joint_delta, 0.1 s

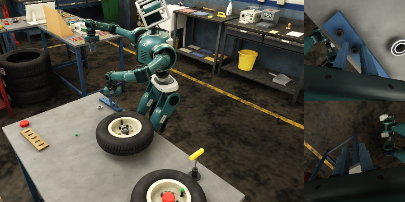R joints 94 64 -72 106 -82 110 135, 419 -322 243, 0 1 -100, -100 3 0, 20. L joints 96 47 -115 115 -95 70 -49, 397 188 32, 0 0 -100, 89 -45 0, 24. Torso joints 412. Base. Camera 680 1579 922, -32 -79 -53, -93 37 1

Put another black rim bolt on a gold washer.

L500500500500500500500476 B500500500
